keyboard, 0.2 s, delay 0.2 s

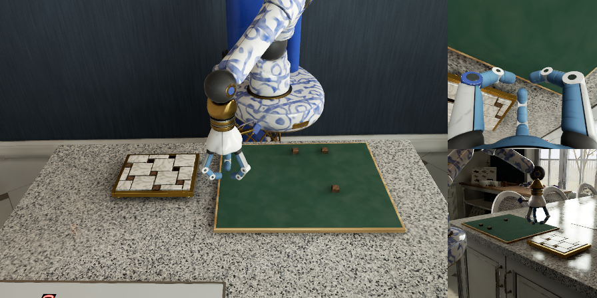R -26 639 812, 1 100 -1, -9 -1 -100, 26, tips 0 -21 132, 19 10 133, -18 10 133. Base. Camera 694, -3 56 82, 100 5 0

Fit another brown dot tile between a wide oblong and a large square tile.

> d46 s4
